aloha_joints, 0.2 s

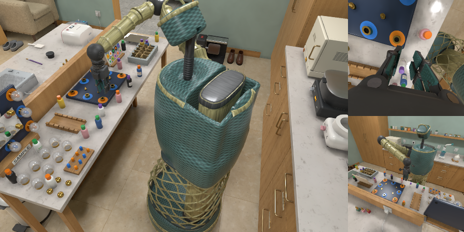R joints 119 17 77 115 114 75 -19, 534 132 144, 1 0 -100, -93 -37 -1, 30. Torso joints 557. Base. Camera -458 755 1015, 43 -57 -70, -78 -63 2
[2.077, 0.289, 1.342, 2.014, 1.982, 1.316, -0.339, 0.27, 0.557, 0.000, 0.000, 0.000]

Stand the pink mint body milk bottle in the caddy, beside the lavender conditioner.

[2.070, 0.184, 1.374, 1.974, 1.991, 1.303, -0.271, 0.27, 0.558, 0.000, 0.000, 0.000]
